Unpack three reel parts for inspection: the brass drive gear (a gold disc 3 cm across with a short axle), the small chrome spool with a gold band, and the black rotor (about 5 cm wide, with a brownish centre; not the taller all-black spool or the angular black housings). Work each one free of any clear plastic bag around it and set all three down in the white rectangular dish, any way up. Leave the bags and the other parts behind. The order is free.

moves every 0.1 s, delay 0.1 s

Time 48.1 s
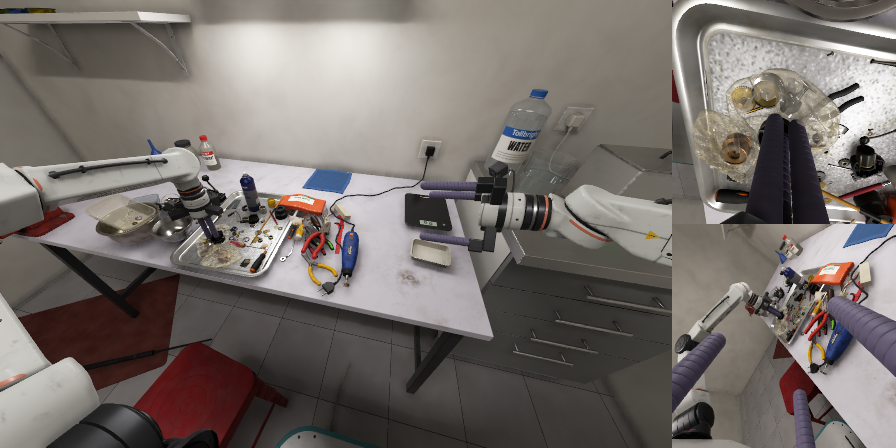C541 R549573348415525546550513586116e641533231 L399633385500600500481500598009e372544294

hold
hold
hold
hold
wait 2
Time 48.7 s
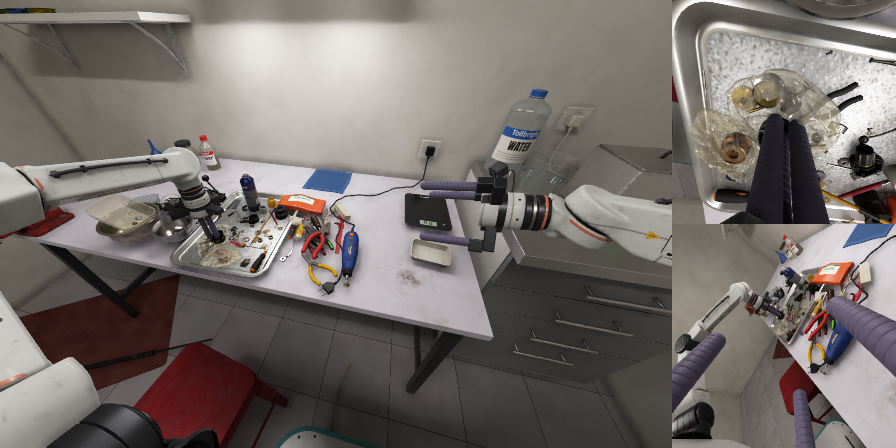C541 R549573348415525546550513586116e641533231 L399633386500600500481500598009e372544294

hold
hold
hold
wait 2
L500501500
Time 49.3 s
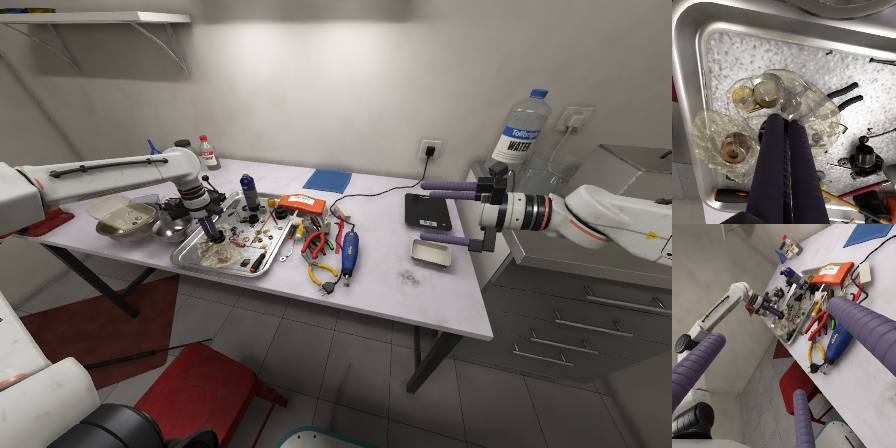C541 R549573348415525546550513586116e641533231 L399633386500600500481500598009e372544294

L499503500
L498503499
L498503499
L499504499
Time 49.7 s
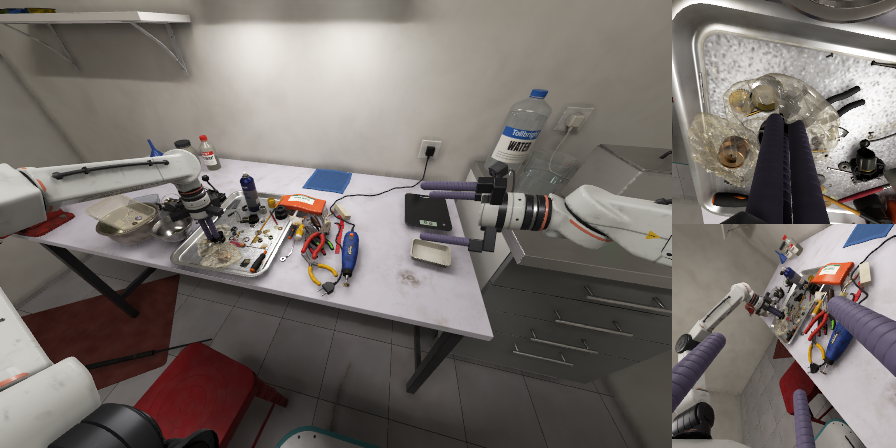C541 R549573348415525546550513586116e641533231 L398634386500600500481500598009e372545294

L499504499
L498505499
L498507499
L498507499
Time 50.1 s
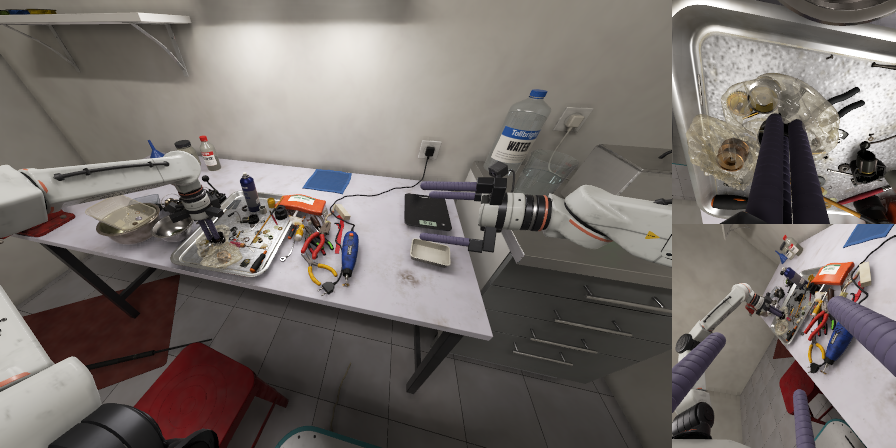C541 R549573348415525546550513586116e640533231 L398635386500600500481500598009e372545295

hold
L499504499
hold
hold
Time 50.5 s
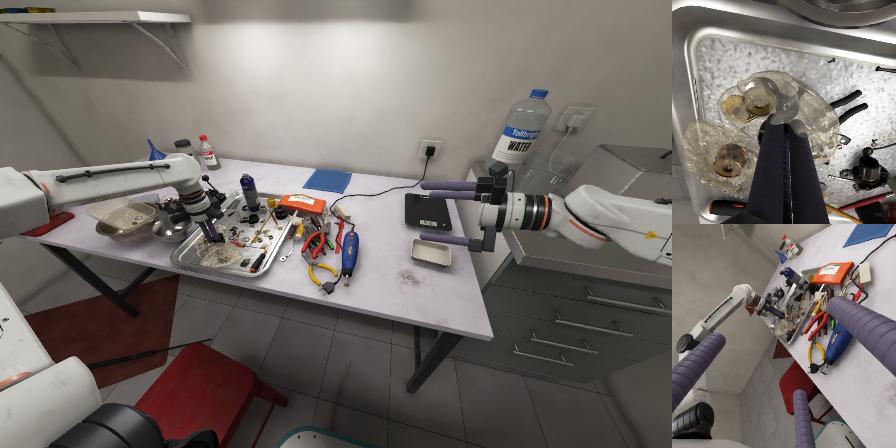C541 R549573348415525546550513586116e641533231 L397637386500600500481500598009e372546295

hold
hold
hold
hold
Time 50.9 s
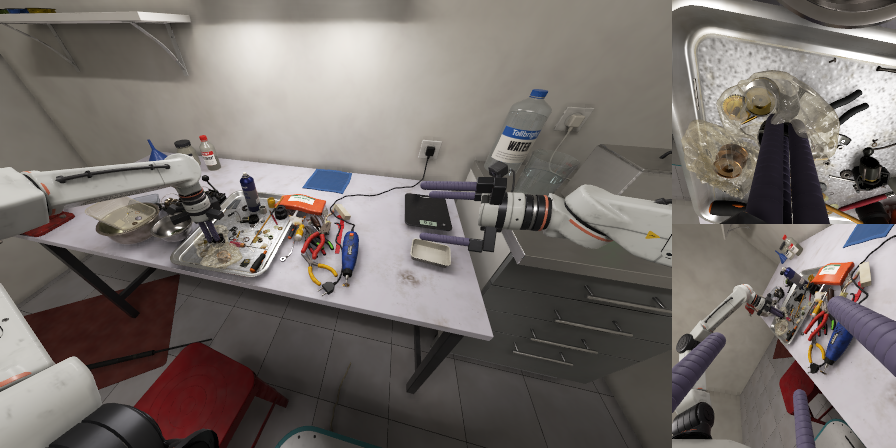C541 R549573348415525546550513586116e641533231 L397637386500600500481500598009e372546295

hold
hold
hold
hold
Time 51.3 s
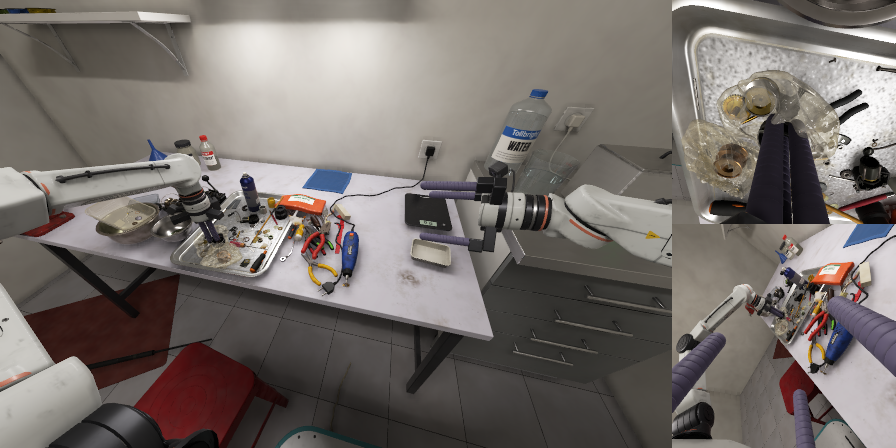C541 R549573348415525546550513586116e641533231 L397637386500600500481500598009e372546295

hold
hold
hold
L500499499500500500510
L500499499500500500509
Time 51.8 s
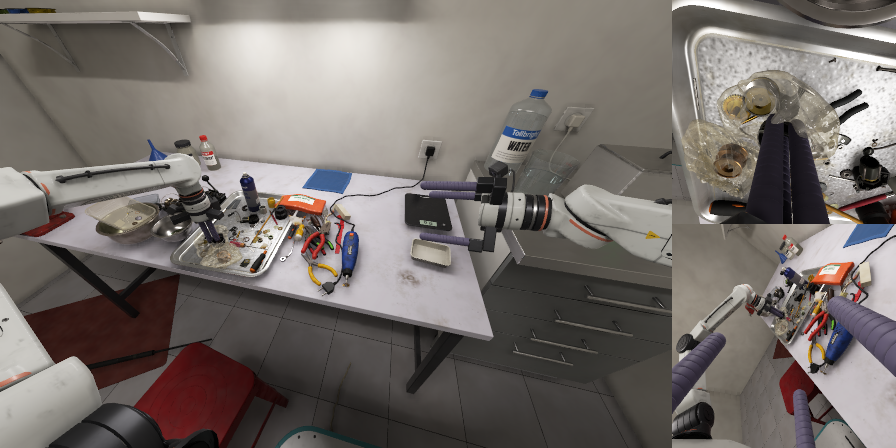C541 R549573348415525546550513586116e641533231 L397637386500600500481500598009e372546295

hold
hold
hold
hold
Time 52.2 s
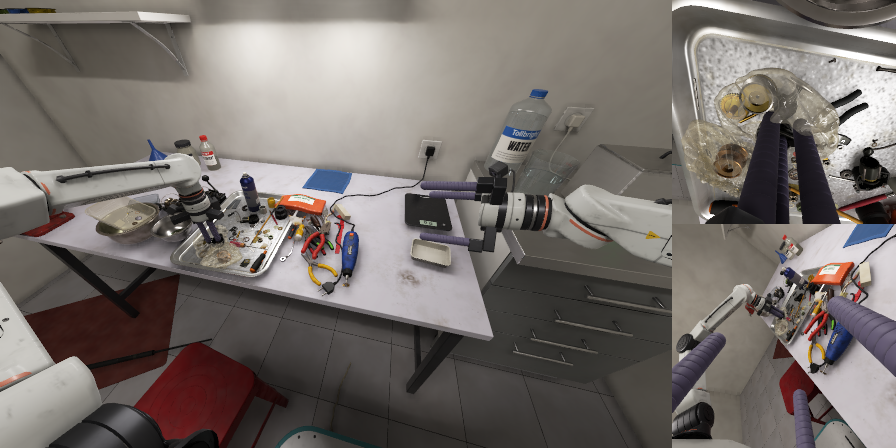C541 R549573348415525546550513586116e641533231 L397637386500600500481500598018e372546295

hold
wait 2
L500494499
L500489499
L501487499
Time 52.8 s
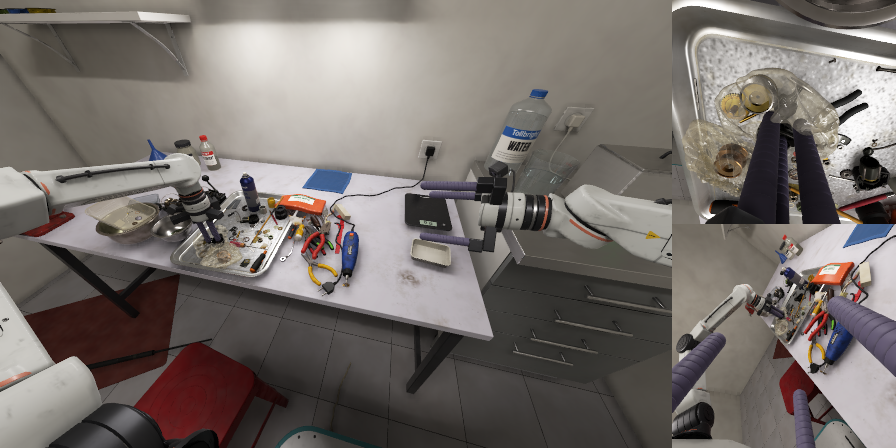C541 R549573348415525546550513586116e641533231 L397636386500600500481500598018e372545294

L501487499e500499499
L500487499
L500487499
L500487499
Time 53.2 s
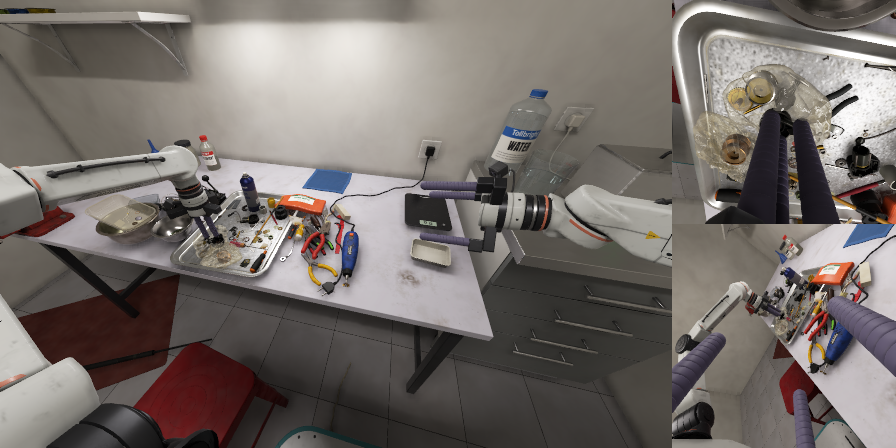C541 R549573348415525546550513586116e641533231 L397631386500600500481500598018e372545293

L500488499
hold
L501497499
hold
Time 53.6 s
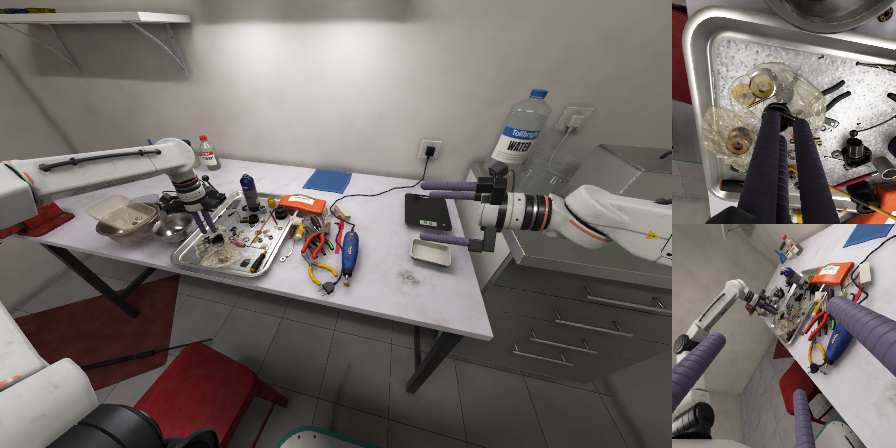C541 R549573348415525546550513586116e641533231 L397627386500600500481500598018e372543293

hold
L500499499500512500500
L500499499500525500500
L500499498501534500500
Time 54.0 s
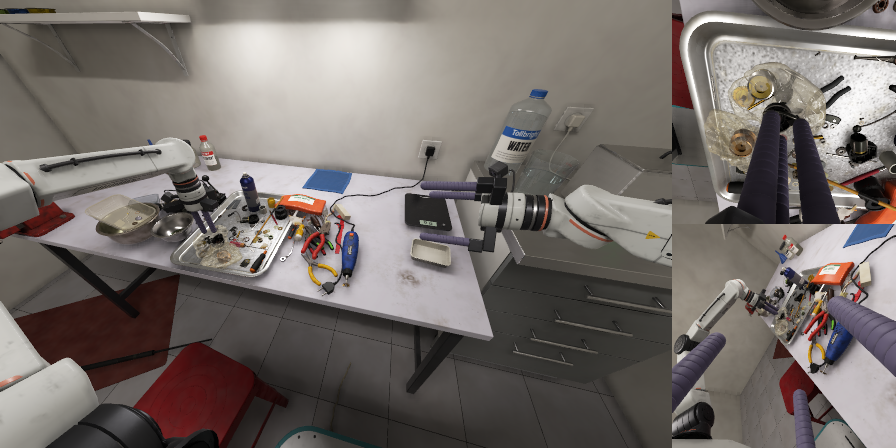C541 R549573348415525546550513586116e641533231 L397627386500600499494501600018e372543293

L500498499501540500500e494514500
L500498499500543500500
L500499499500544500500
L501499499500544500500
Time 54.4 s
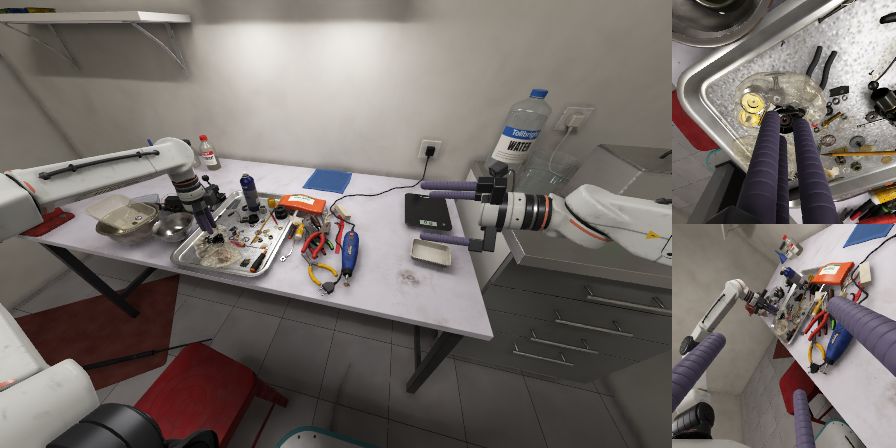C541 R549573348415525546550513586116e641533231 L397627386500600500544500590018e369549293

L501499499500543500500
L500499499500542500500e497512502
L500499498501542500500
L500499499501542500500
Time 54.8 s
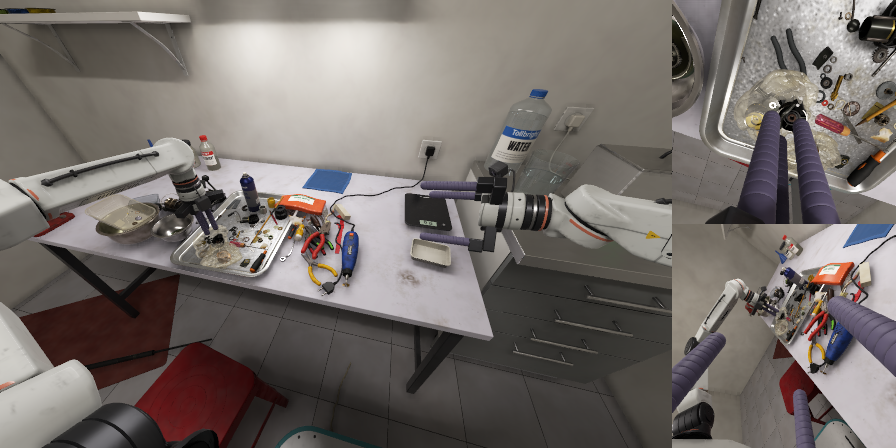C541 R549573348415525546550513586116e641533231 L397627386500600500593500536018e368553293

L501498499500541500500
L501498499500540500500
L500499499500533500500
L500499499500518500500
